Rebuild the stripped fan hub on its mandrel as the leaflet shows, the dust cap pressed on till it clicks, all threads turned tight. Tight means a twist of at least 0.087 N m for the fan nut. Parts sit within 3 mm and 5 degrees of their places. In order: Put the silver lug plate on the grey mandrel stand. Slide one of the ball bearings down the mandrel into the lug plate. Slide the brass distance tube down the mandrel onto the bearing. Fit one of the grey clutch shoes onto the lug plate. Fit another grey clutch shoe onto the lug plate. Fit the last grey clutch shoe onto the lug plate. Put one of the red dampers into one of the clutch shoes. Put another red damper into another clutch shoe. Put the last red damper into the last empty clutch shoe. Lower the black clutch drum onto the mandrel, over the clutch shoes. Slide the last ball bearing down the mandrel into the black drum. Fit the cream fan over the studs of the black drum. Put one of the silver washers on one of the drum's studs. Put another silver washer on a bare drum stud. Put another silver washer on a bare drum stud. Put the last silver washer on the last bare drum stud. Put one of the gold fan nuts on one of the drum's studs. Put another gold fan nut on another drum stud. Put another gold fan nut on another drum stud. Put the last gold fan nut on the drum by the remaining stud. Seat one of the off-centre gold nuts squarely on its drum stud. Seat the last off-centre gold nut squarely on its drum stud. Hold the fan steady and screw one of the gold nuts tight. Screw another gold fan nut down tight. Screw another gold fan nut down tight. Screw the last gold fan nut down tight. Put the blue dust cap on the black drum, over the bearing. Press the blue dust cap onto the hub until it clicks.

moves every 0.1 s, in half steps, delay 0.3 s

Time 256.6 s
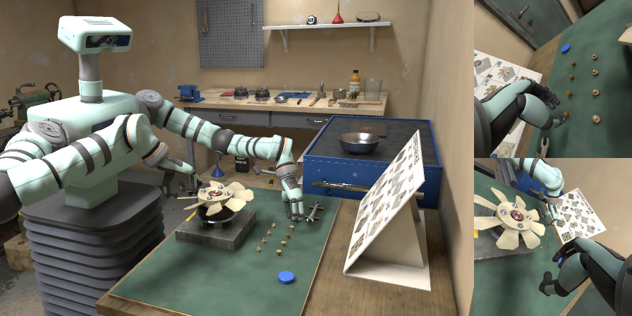C520 R465602464500600500598500521014t514520591i514558592m506536562e390573409 L536637500500600500462499592019t513476604i520445605m506445605e487602581

L498526503
L496518502
L496510502
hold
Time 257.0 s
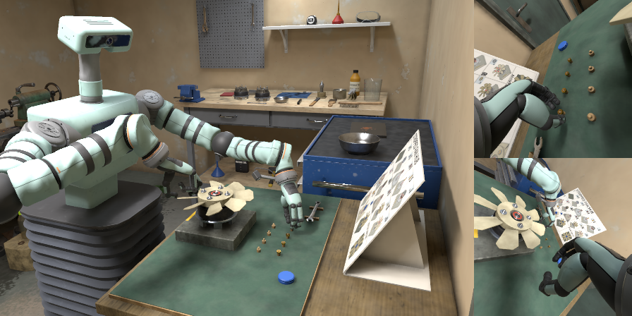C520 R465602464500600500598500521014t514520591i514558592m506536562e390573409 L535642500500600500462499592019t513477604i520445605m506445606e486605582

L498504503
hold
hold
L499500502
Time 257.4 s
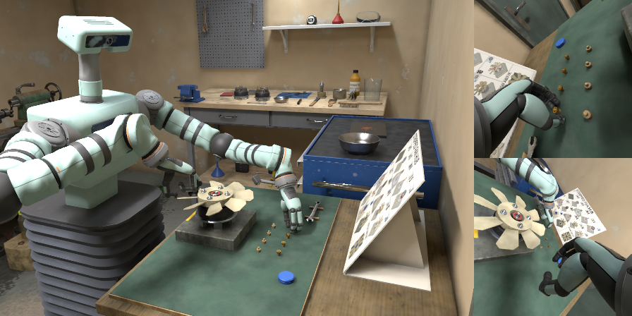C520 R465602464500600500598500521014t514520591i514558592m506536562e390573409 L535644500500600500462500592019t512476604i520445605m506445605e486606581

L498496503
hold
hold
L496496502m499500500
hold
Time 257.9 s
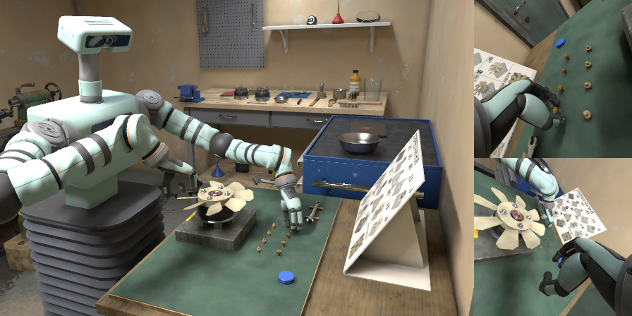C520 R465602464500600500598500521014t514520591i514558592m506536562e390573409 L535644500500600500462500592019t512477604i520445605m506445605e486606581

hold
L499496502
Lm501500500
hold
L499494502
L499490502
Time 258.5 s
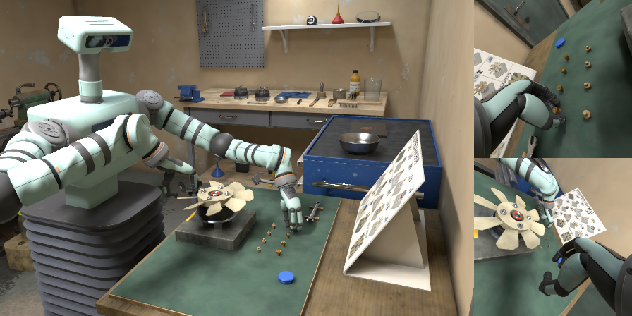C520 R465602464500600500598500521014t514520591i514558592m506536562e390573409 L535644500500600500462499592020t512477604i520445605m505445605e486606582

hold
L497496501498500499500
hold
hold
